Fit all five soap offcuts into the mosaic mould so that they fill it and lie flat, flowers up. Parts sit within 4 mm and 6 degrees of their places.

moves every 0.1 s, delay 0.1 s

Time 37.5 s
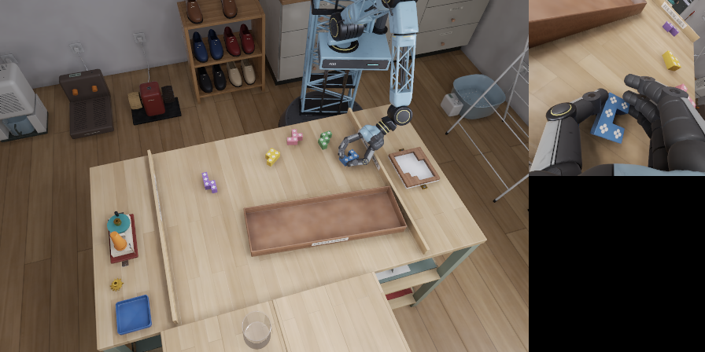C556 R589843505428558462434461564024t500473675i530520677m500520677r470531678e626712599

R503478501500496501500
R507475502500490500500
R512478503500484500500
R517482504500478500500
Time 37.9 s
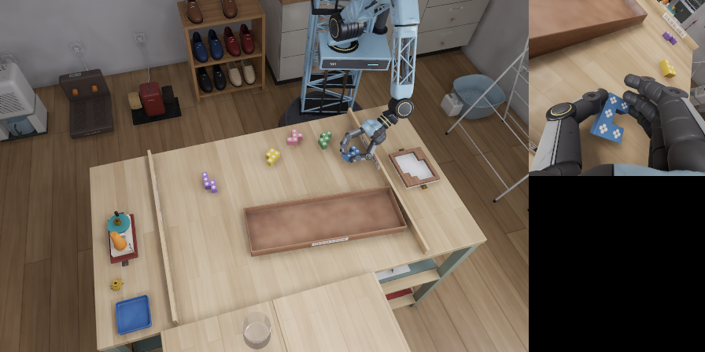C556 R591835506431557455429460558024t500473675i530520677m500520677r470531678e627707605

R520484504500474500500
R521487505500472500500
R521490505500472500500
R519493504501473500500
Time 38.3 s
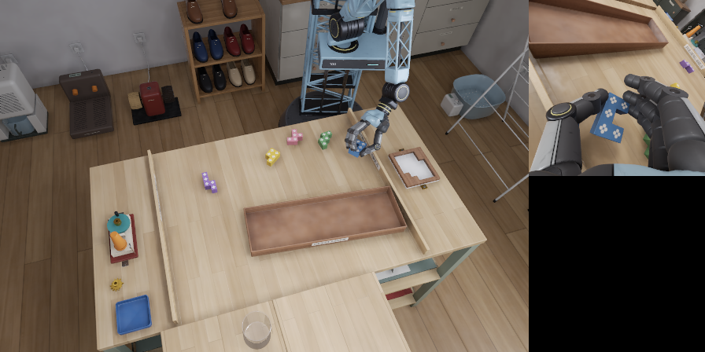C556 R599829507450557434414460530024t500473675i530520677m500520677r470531679e623698618

R517494504501475500500i500499500m500499500r500486497
R516494503500477500500
R516495503500478499500
R516496502500478499500
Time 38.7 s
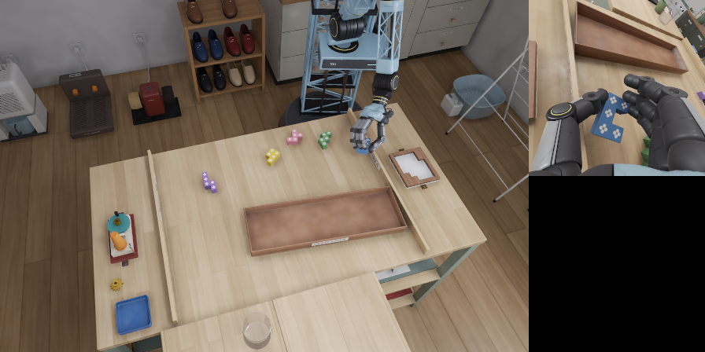C556 R607826508474557422409459500023t500473675i530520677m500520677r470531679e616693626

R514497502500479499500
R514497502500480500500
R514498502500480500500
R514497502500480500500
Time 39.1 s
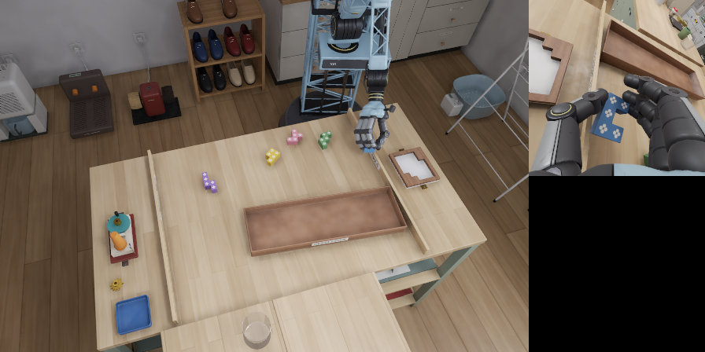C556 R614824509496557418413458475023t500473675i530519677m500519677r470530679e607690629

R513498501500481499500
R513498500500481499500
R513499500500481499500
R513499500500481499500
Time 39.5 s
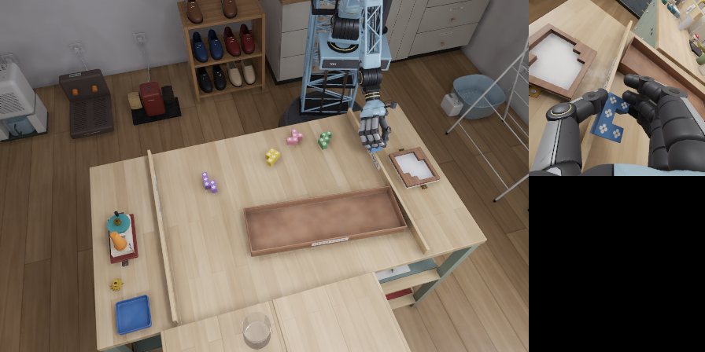C556 R620823510517557420422458453023t500473675i530519677m500519677r470530679e597690630

R513499500500482499500e473502500
R512499500500482499500e474503499
R513500500500483499500
R512500500500483499500e476506496
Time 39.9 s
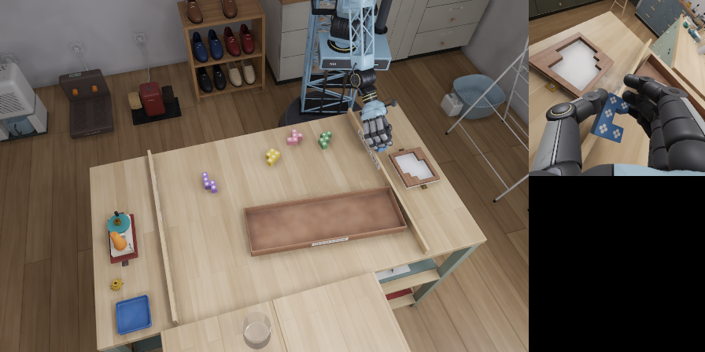C556 R625822510536558427436458436023t500473675i530519677m500519677r470530679e587691629

R512500500500483500500e483505495
R512500500499483500500e490505494
R513501500500482499500e493506492
R515502500500480499500e497507489
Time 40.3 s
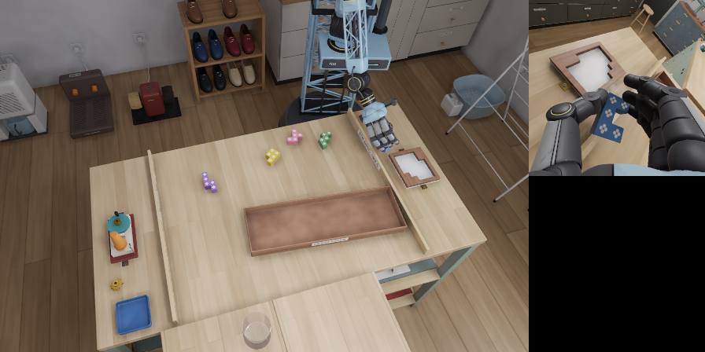C556 R630822511551557436452458423023t500473675i530519677m500519677r470530679e580694626

R516502501500479500500e504507486
R518503501500476500500e511508481
R521503501500473500500e509512476
R523505500500470500500
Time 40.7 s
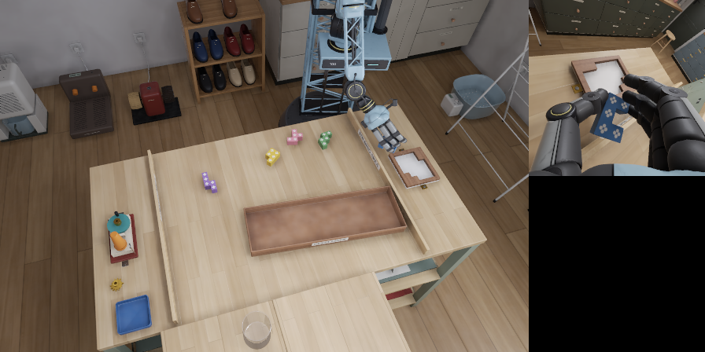C556 R637822511568557454477458412023t500473675i530519677m500519677r470530679e581697620

R524506500500469500500r500486496
R524508500500468500500
R525510500500469500500
R523512500499471500500
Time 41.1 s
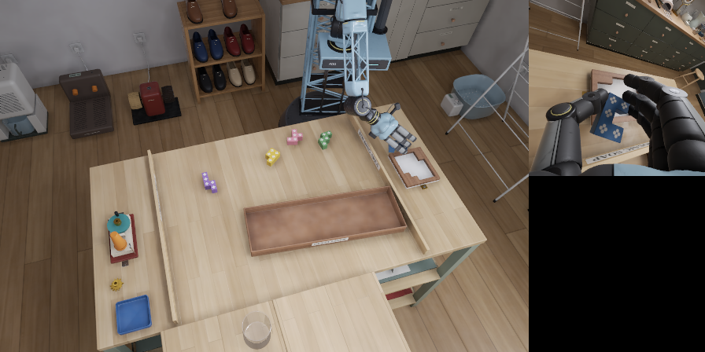C556 R647825512581558487516458411023t500473675i530519677m500519677r470530679e582705607

R521513500499474500500
R517515500500479499500
R512516500500486499500
R507514500500492499500
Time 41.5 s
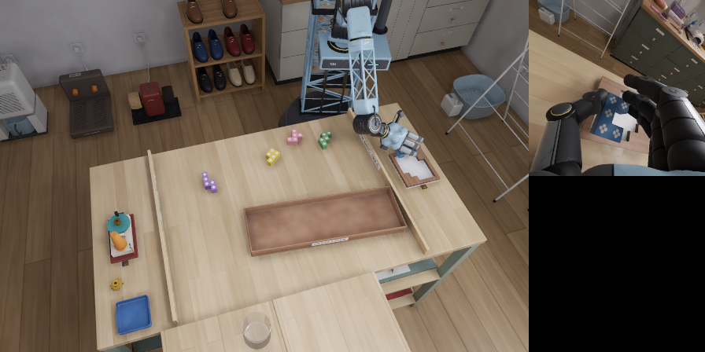C556 R655830513581557514544457421023t500473675i530519677m500519677r470530679e585717593

R503507501
R501503500
hold
Rt500507499r500485496
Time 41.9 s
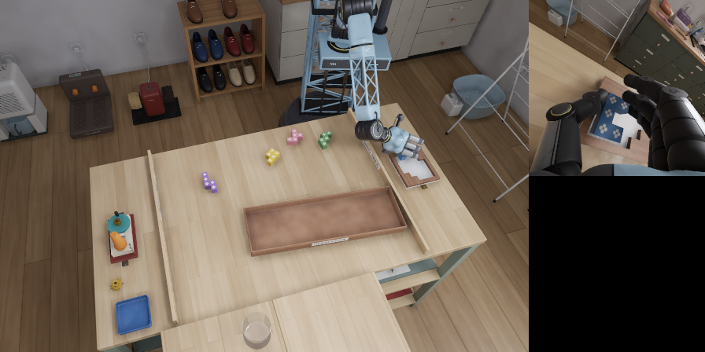C556 R656832513580557517547457423023t500473675i530519677m500519677r470530679e585721589

hold
R500503500500500501500
R500505499499500502500
R501507499e499499501
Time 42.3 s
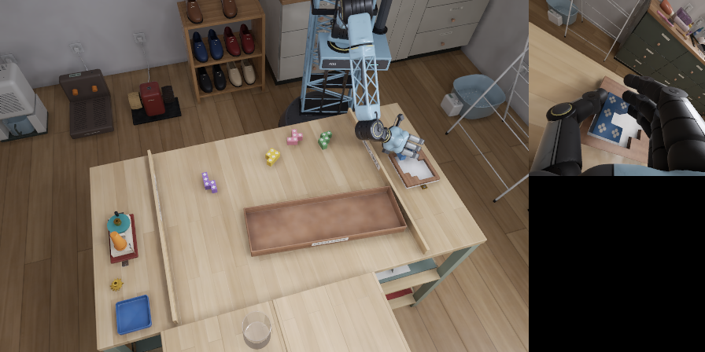C556 R656833513580558517548457423024t500472676i530519677m500519677r470529679e586721589

R500507499499500502500
R499507499499500502500
R501506499
R501506499499501502500
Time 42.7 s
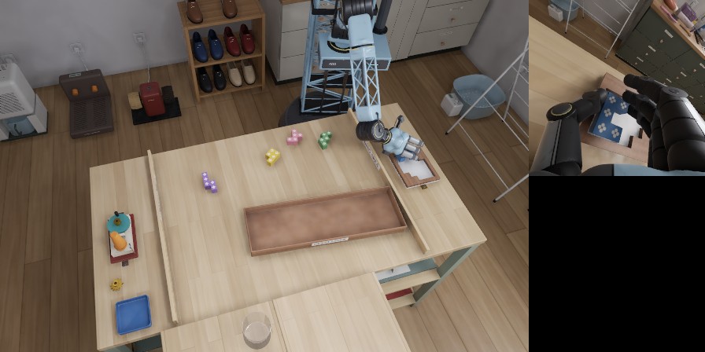C556 R657835512578560516549457424024t500472676i530519677m500519677r470529679e586721588

R500506499499501501500
R500506500
R500506500
R499506500
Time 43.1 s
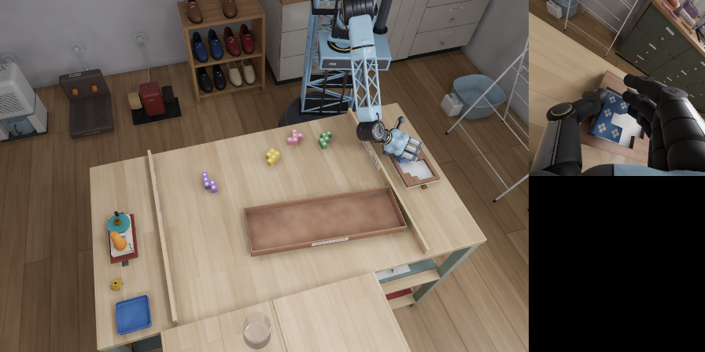C556 R657838512578561515549457424024t500472676i530519677m500519677r470529679e586722588

R499505501
R498505501
R498504501
hold
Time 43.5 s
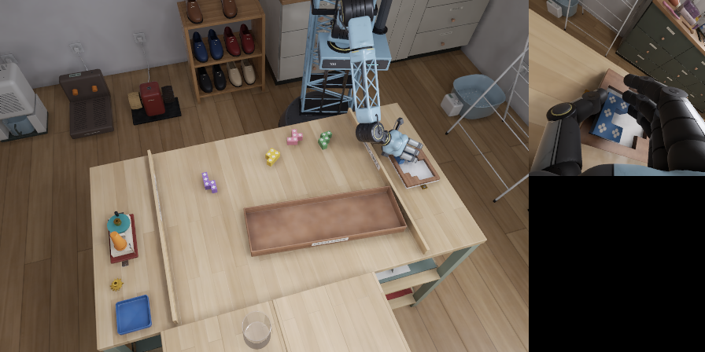C556 R656839512578561515549457424024t500472676i530519677m500519677r470529679e586723587

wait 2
Rt500504499r500493498
Rt500499500r500499500
Ri500501500m500501500r500501500
Rt500499500
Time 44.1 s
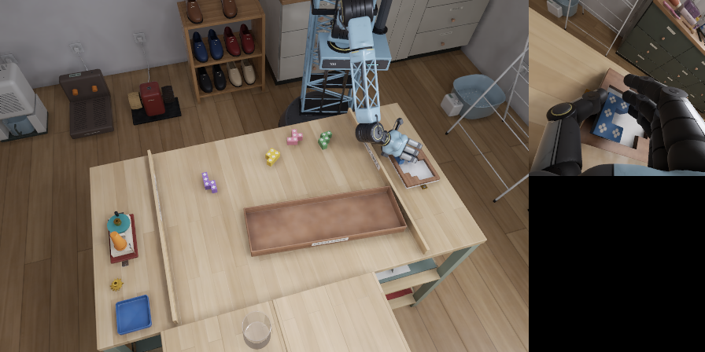C556 R656840512578561515549457424024t500472676i530519677m500519677r470531679e586723587

Rt500499500i500502500m500502500
Rt500498500i500502500m500502500r500501500
Rt500494499i500506500m500506500r500504499
Rt500493500i500509501m500509501r500505499
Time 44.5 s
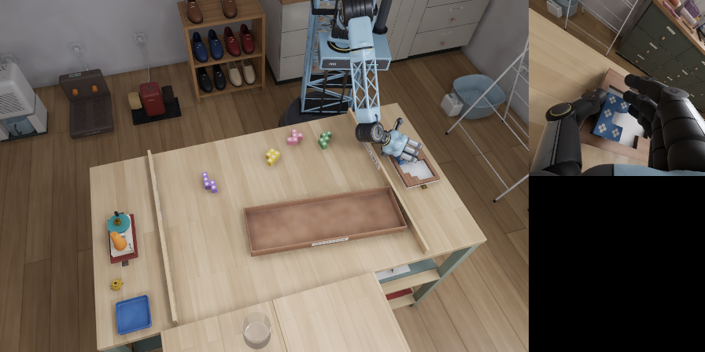C556 R656840512578561515549457424027t500471676i530521677m500521677r470532679e586723587

Rt500493500i500508501m500508501r500502499
Ri500506501m500506501r500499500
R500496500r500497500
R500485500t500495501r500497500
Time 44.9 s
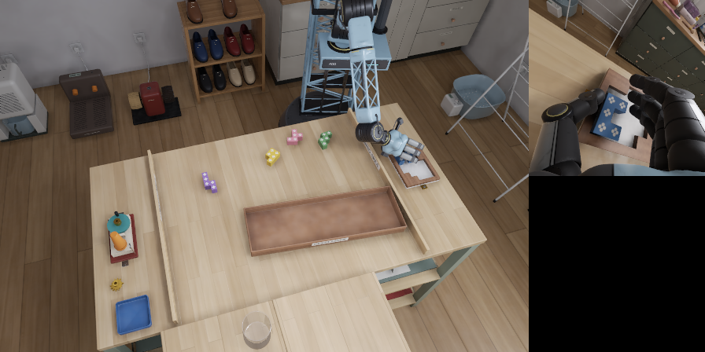C556 R656839512578561515548457424039t500467675i530530678m500530678r470535678e586723587

R492477503500503500500t500498501
R479475507501509499500t500502500e489475526
R464479512502516498500r500499500e480471535
R453484516503521497500e478468541
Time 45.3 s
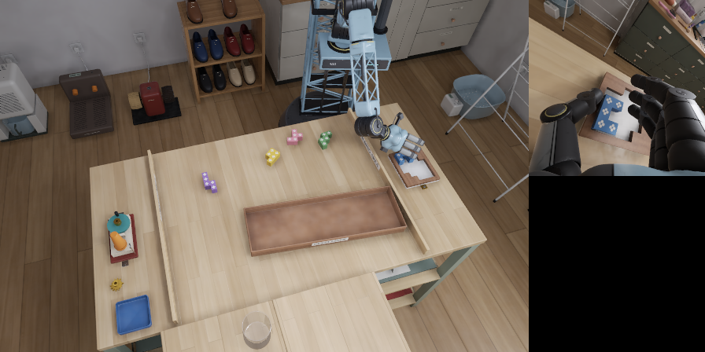C556 R653832513579561511544457421044t500464676i530531678m500531678r470533678e585717593

R446489520504524498500t500497500i500505500m500505500r500504500e480468544
R442492520504526498500t500493500i500509500m500509500r500507500e482469546
R439495520503528498500t500490500i500511500m500511500r500510500
R440497521503528498500t500488500i500511500m500511500r500511500
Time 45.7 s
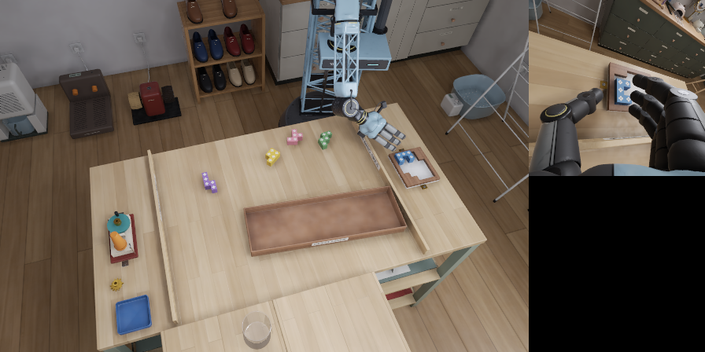C556 R632826520581558488515460410049t500463676i530535678m500535678r470536678e576705609

R440499522504528499500t500489500i500510500m500510500r500511500e500476540
R440502521504527499500e506479535
R441504520504527499500e511482529
R441506520503527498500e509486526
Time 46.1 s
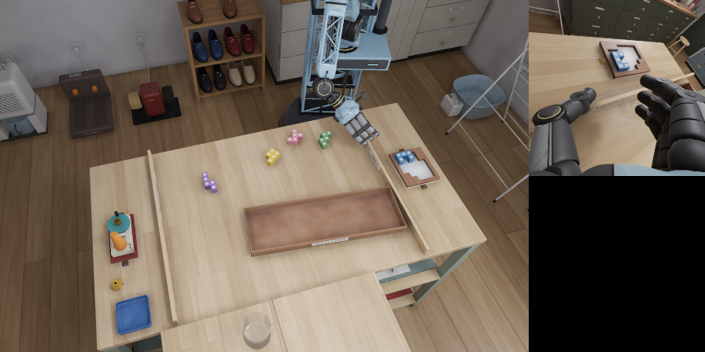C556 R608825528572557460478464409073t500451676i530548678m500548678r470548678e575696624

R442508519503527498500e506488522
R444511519503527498500e502491518
R450513516502524498500e502494511
R460515513501519499500e501498505
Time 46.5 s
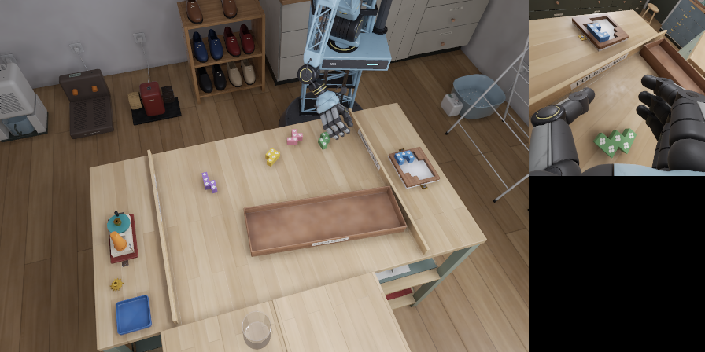C556 R584828535555557439445469422076t500449676i530549678m500549678r470549678e576692632

R473516508501513499500
R483515505501508500500
R491512503501505500500
hold
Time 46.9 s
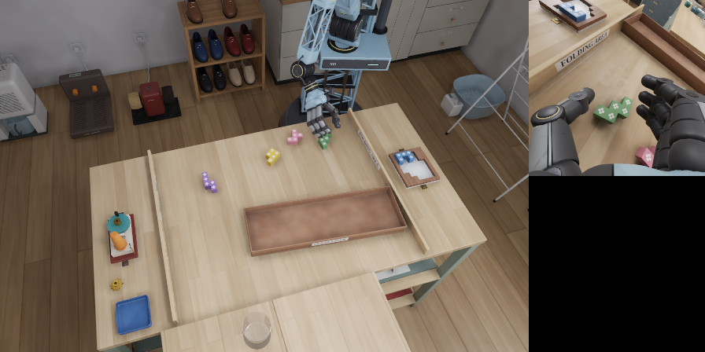C556 R571833539542557429430471435076t500449676i530549678m500549678r470549678e574693631

hold
hold
hold
hold
R500506498
